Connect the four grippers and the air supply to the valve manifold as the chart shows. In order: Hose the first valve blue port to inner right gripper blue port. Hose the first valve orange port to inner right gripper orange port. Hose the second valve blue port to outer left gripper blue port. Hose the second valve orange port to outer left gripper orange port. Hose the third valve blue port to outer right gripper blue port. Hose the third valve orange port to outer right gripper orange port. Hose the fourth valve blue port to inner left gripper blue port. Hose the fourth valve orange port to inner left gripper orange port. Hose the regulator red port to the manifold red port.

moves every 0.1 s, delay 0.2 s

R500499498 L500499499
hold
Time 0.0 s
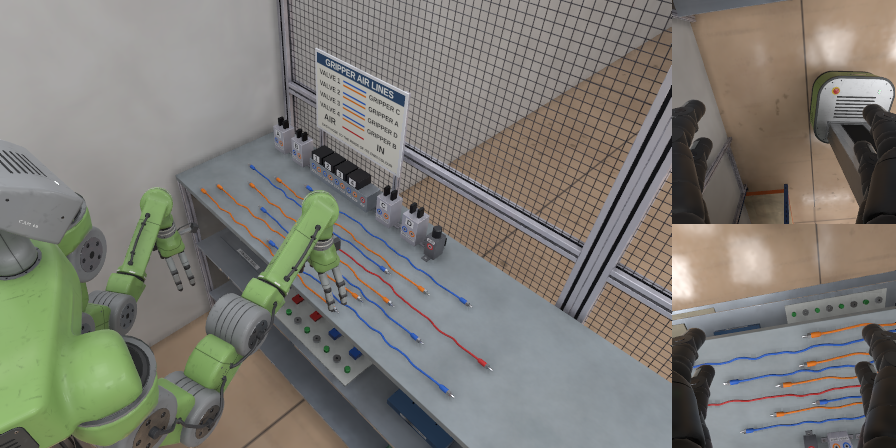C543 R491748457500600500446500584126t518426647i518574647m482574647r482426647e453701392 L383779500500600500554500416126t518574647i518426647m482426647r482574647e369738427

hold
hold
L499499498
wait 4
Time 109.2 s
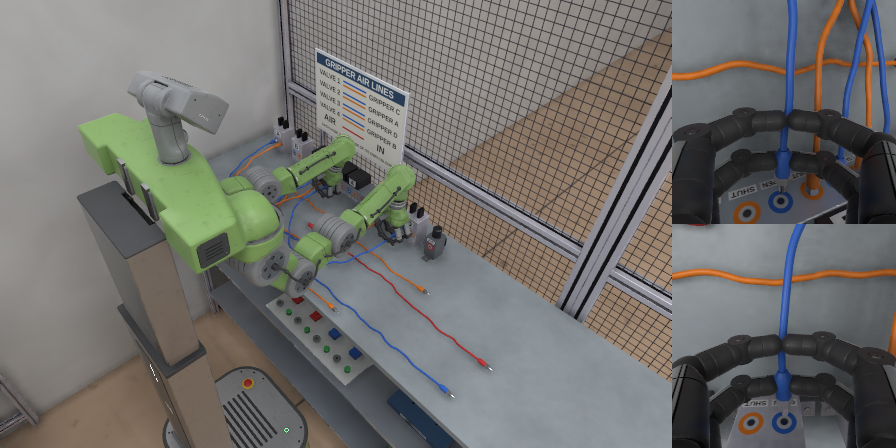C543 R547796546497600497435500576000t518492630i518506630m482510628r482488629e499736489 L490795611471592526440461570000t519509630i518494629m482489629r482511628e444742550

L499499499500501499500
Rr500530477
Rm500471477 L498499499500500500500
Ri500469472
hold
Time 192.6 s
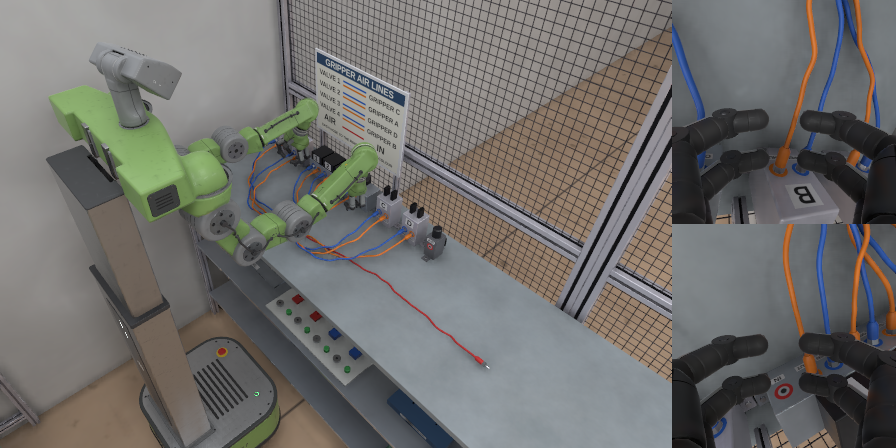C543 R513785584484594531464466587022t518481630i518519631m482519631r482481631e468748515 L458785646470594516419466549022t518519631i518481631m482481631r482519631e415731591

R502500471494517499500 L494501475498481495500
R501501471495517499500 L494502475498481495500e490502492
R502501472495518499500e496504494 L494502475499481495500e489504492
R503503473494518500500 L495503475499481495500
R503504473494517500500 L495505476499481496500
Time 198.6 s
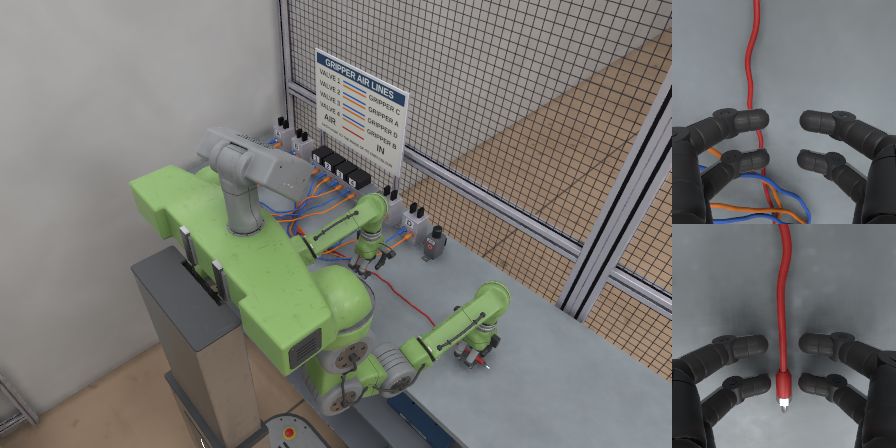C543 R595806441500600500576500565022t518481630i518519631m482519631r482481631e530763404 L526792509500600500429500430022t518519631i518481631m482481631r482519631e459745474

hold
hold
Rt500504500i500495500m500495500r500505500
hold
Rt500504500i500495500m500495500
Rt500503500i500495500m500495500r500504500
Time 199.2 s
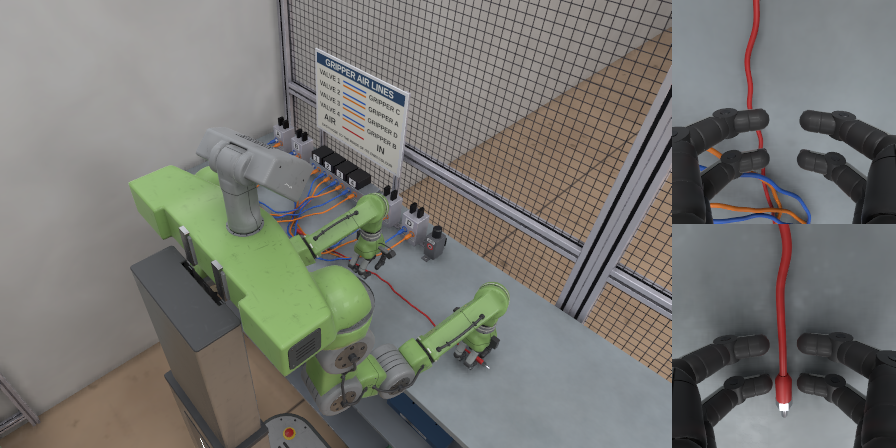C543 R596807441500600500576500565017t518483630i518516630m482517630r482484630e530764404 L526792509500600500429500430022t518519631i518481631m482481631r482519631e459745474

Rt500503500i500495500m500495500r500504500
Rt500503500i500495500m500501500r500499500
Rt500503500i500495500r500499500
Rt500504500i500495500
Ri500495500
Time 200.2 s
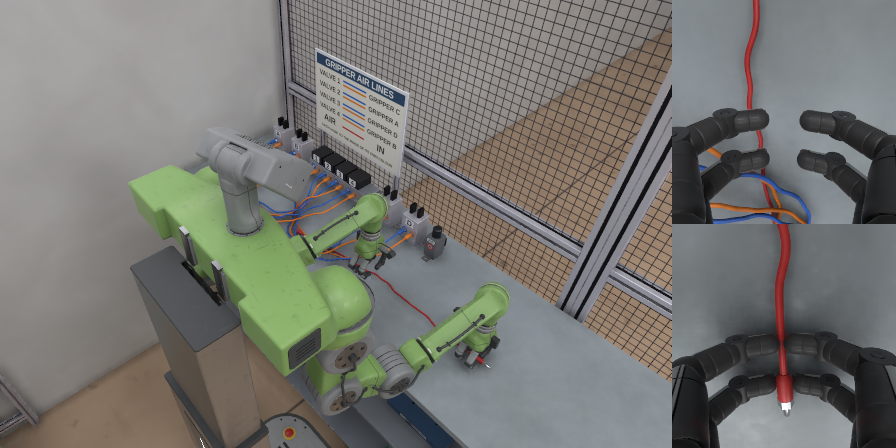C543 R596807441500600501576499565002t518490631i518508631m482513630r482487630e530764404 L526792509500600500429500430022t518519631i518481631m482481631r482519631e459745474

R498494500i500470474m500472479r500529477
R498483500t501520485r500529478
R505476494i500471475
R516477484t500520485 L498499500e502505501
R527483474 Le502506501
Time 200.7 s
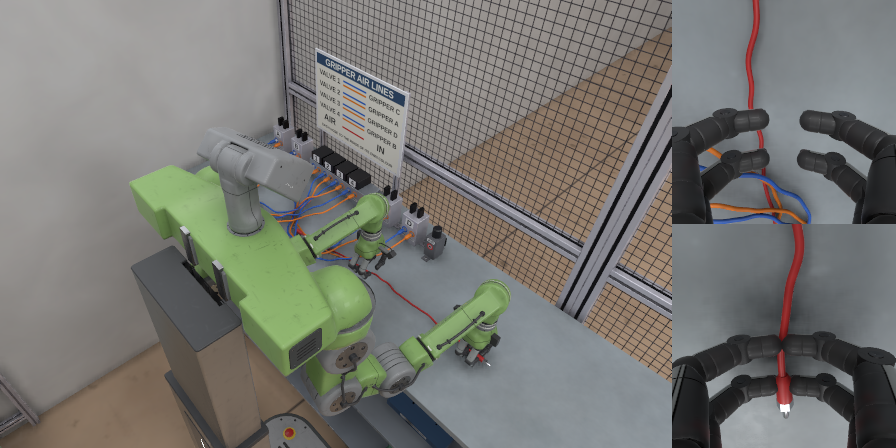C543 R595803440500600500576500565000t519492629i518506629m482511628r482488629e530763404 L527792509500600500429500430022t518519631i518481631m482481631r482519631e459745474

R533492467 L499500500
R535497465i500470474e513495496 Le501505501
R535498464t500520484e523490491
R535497464r500530477 L498499500
R534496465m500472478
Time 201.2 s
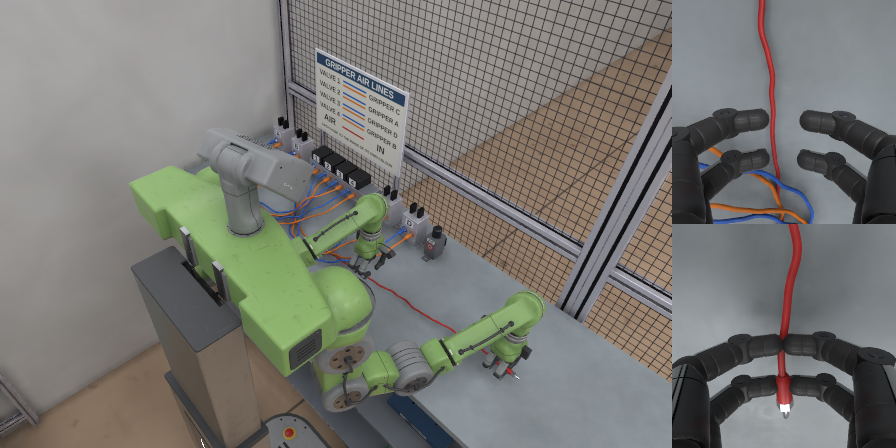C543 R611798425500600500576500565000t519492630i518506630m482511628r482488629e539756402 L526792509500600500429500430022t518519631i518481631m482481631r482519631e459747475

R534497465499501499500i500469473
R535497464 L498500500
R535497464
R534497465 L498500500500499500500
R533496466
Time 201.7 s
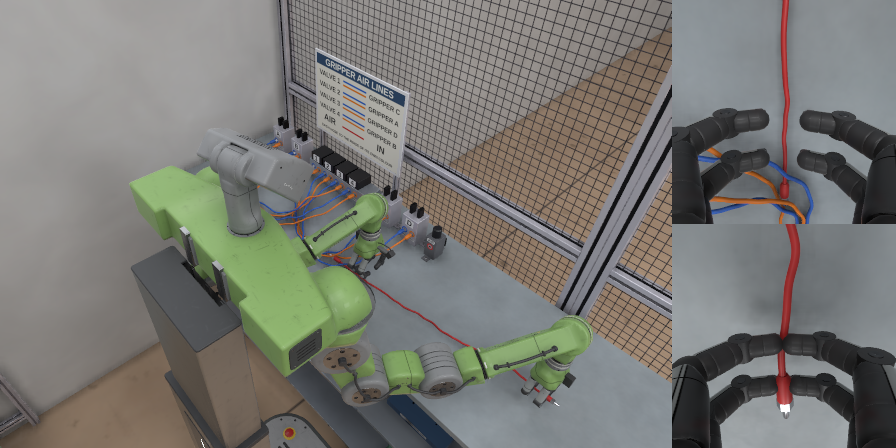C543 R630797405499600500577501564000t519492630i518507630m482511628r482488629e554750396 L526792509500600500429500430022t518519631i518481631m482481631r482519631e459747475

R531496468
R526497473 L498499501
R520497480
R512498488
R504498495
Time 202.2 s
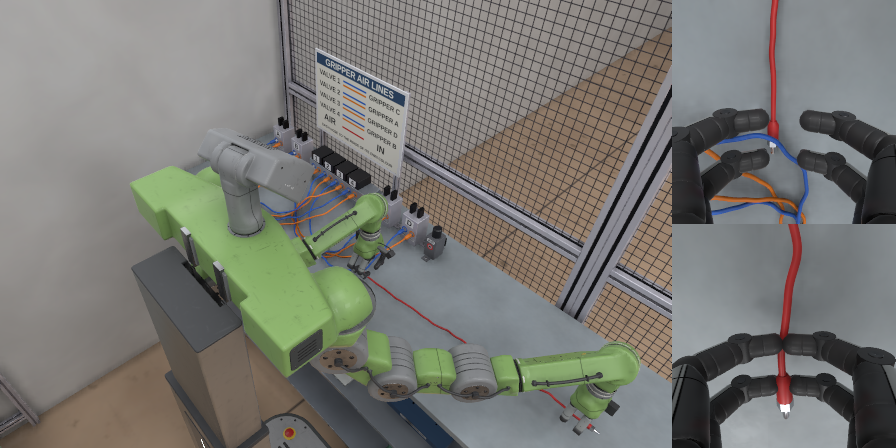C543 R647796388499600500577501564000t519492630i518507630m482511628r482488629e569739388 L526792509500600500429500429022t518519631i518481631m482481631r482519631e459747475

hold
hold
hold
hold
L504506499500501500500
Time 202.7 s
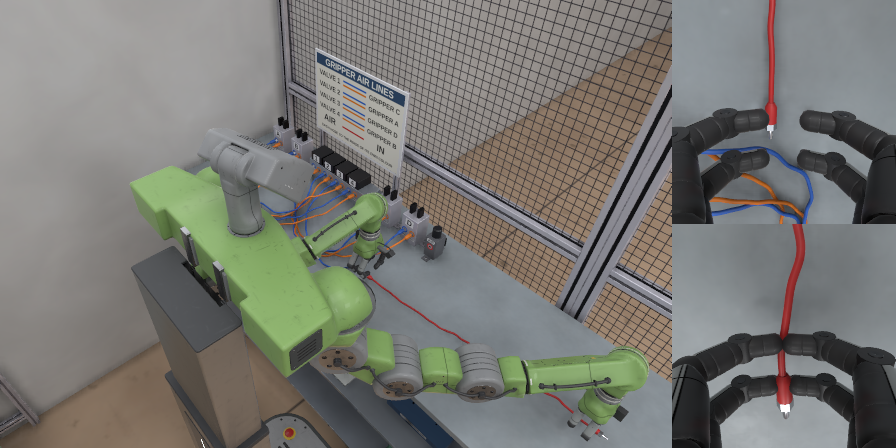C543 R649796386500600500577500564000t519492630i518507630m482511628r482488629e572737387 L526792509500600500429500429022t518519631i518481631m482481631r482519631e459747475

L509514499
L511521499500501500500
L510525500
L506525500501501499500
L501521500
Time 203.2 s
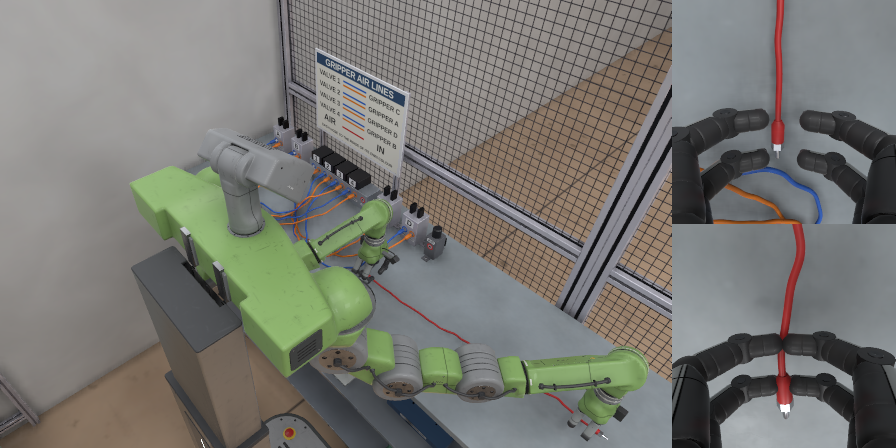C543 R650796386500600500577500564000t519492630i518507630m482511628r482488629e572737387 L530799509500600500429499430022t518519631i518481631m482481631r482519631e461749475

R498498500 L498514499
L498509499
L498505500500500500500
L498503500
hold
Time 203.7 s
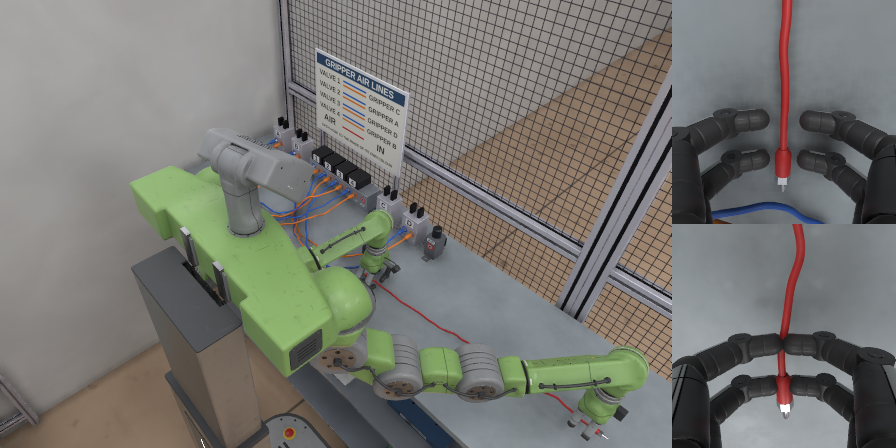C543 R649795386500600500577500564000t519492630i518507630m482511628r482488629e572737387 L531807509500600501428501431022t518519630i518481630m482481630r482519630e462754475

hold
Lt500501501
Lt500496500i500504500m500505500r500495500
hold
Li500504500
Lt500497501i500504501m500504501r500496501
Li500504501m500504501r500496501
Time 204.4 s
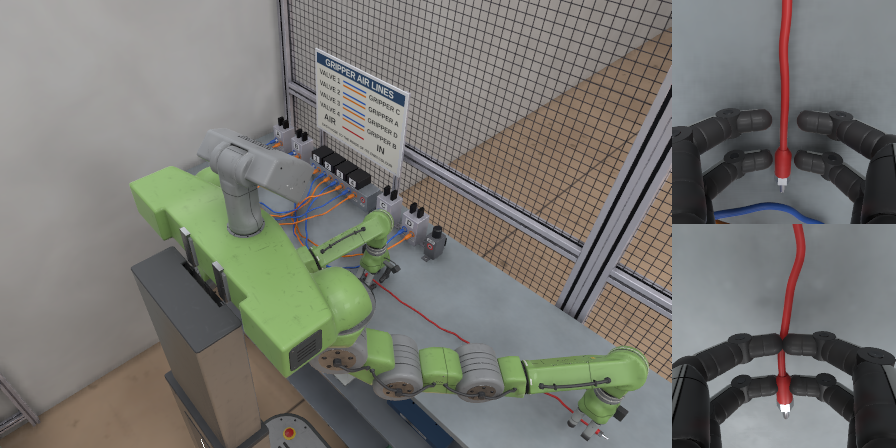C543 R650796386500600500577500564000t519492630i518507630m482511628r482488629e572737387 L531807509500600500428500431016t518516630i518484630m482484630r482516630e462754475

Lt500497501i500504501m500499501r500501501
Lt500497500i500505500m500499500
Lt500496500i500505500
Lt500496500i500505500
Li500505500
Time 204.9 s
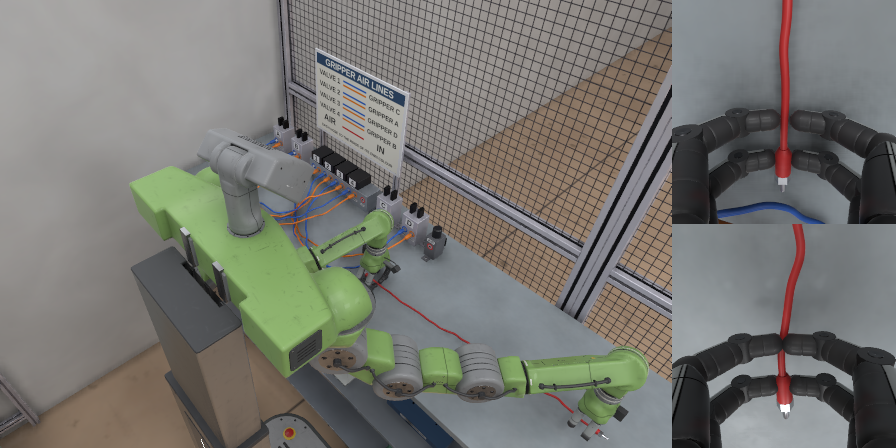C543 R649796386500600500577500564000t519492630i518506630m482511628r482488629e572737387 L531807509500600501428501431006t518511630i518490630m482486630r482514630e462754475

Lt500496500i500505500
Lt500496497i500508495m500508496r500492496
Lt500488491i500520486m500521487r500479487
Lt500481484i500529474m500529477r500471477
R498496501500498501500 L498494500501503500500t500480484i500530474m500530476r500471476
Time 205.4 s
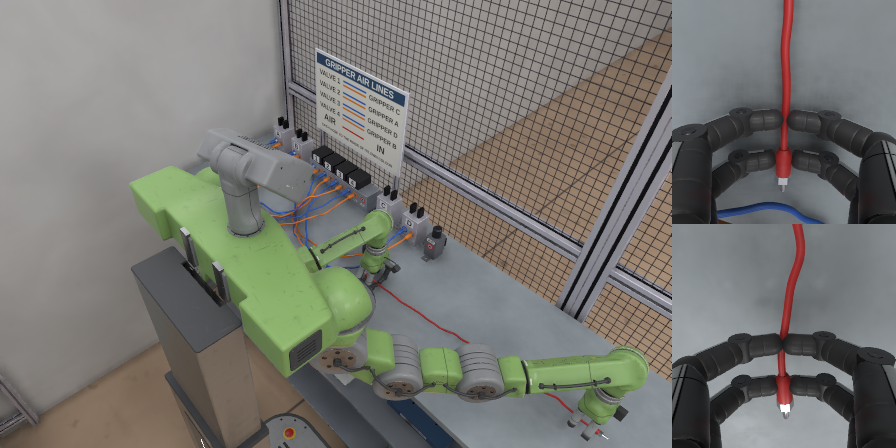C543 R650796386500600500577500564000t519492630i518506630m482511628r482488629e572737387 L531807509501600500428501431002t518509630i518492630m482487630r482513630e462754475

R498491501498494502500 L498481499502506498500m500529477r500472478
R497486501496490504500 L499469498504509496500
R494483501494487505500 L498463497505513494500
R491484499493485505500 L498464497505515493500
R489485498493484505500 L498471496504516493500e492503496
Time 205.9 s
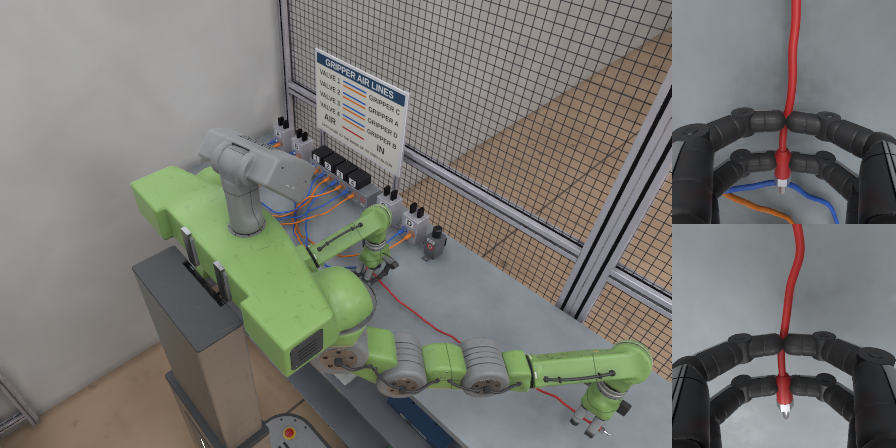C543 R649792387496600496569506572000t519492630i518506630m482511628r482488629e574733388 L531798509505600504421506439000t518508629i518493629m482488629r482511628e460753474

R488486497492484505500 L498478495504517493500e492510497
R488487497492483505500 L498483495504517492500e490510496
R487487496491483505500 L498486496503517492500e490508496
R486488495491484504500e491499508 L497488496502517492500e489507497
R486489495491484504500e488503507 L497489495502516492500
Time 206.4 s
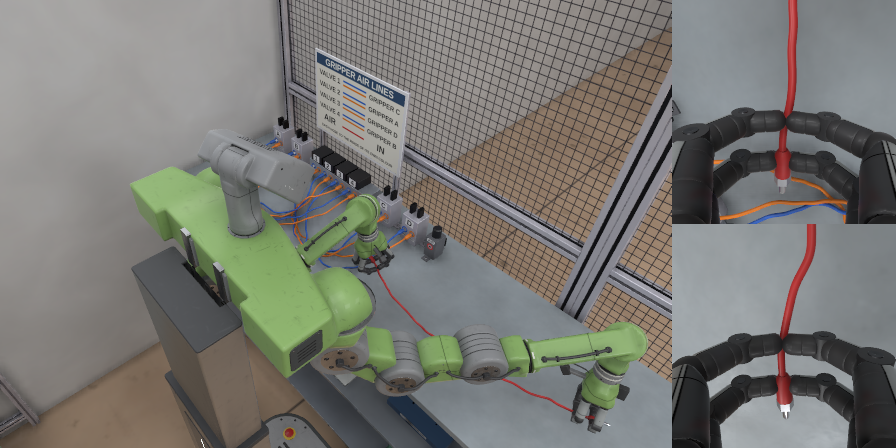C543 R644785385491597480543522587000t519492630i518506630m482511628r482488629e573727392 L531785506521597508409523466000t518508629i518493629m482488629r482511628e454755471

R486489495492485503500e487504506 L497490495502515492500
R489490496493488502500e488504505 L497492497501512493500
R491493497494491502500e492506505 L498494498500510495500e497502500
R494495498496494501500 L498496498500506497500e496498500
L499497499e498497500
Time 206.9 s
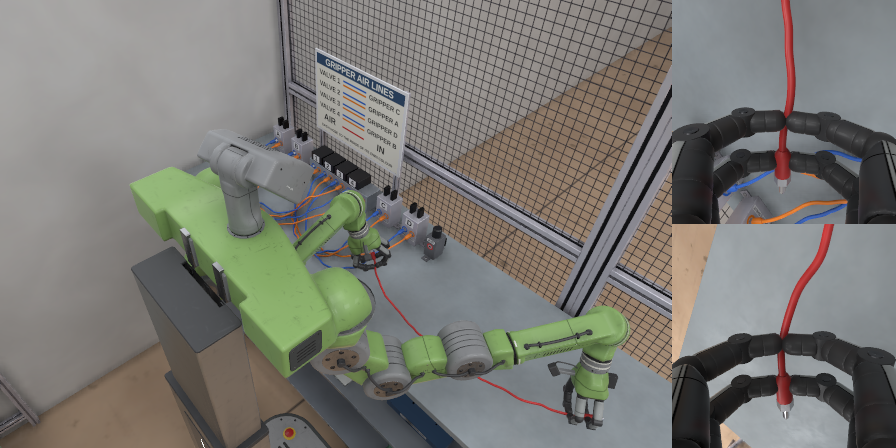C543 R638779382494593464518537591000t519492630i518506630m482511628r482488629e566729395 L531780504536593504407537492000t518508629i518493629m482488629r482511628e449758470

hold
hold
hold
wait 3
B500502500
B500504500
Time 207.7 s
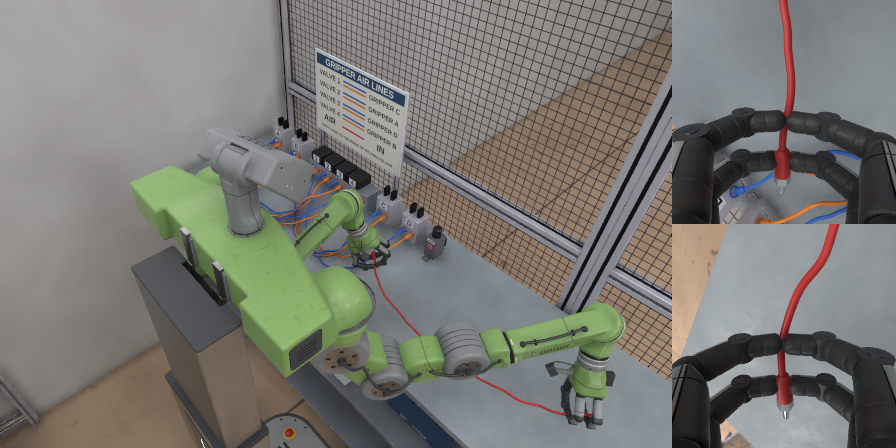C543 R637779382494592461515539591000t519492630i518506630m482511628r482488629e564730396 L531779504538592502408538496000t518508629i518494629m482488629r482511628e448758469

B500506500
B500507500
B500509500
B500510500
B500510500
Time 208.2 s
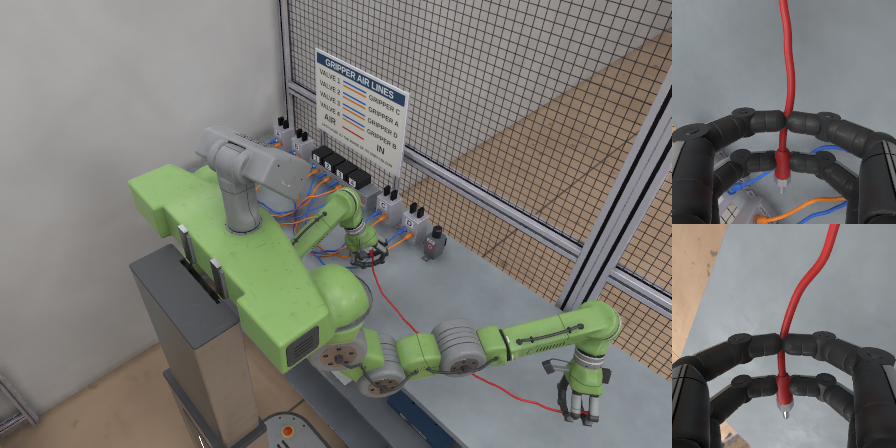C543 R636779384494592461515539591000t519492630i518506630m482511628r482488629e563730397 L529779506538592502408538495000t518508629i518494629m482488629r482511628e446758471

B500510500
B500510500
B500510500
B500510500
B500509500
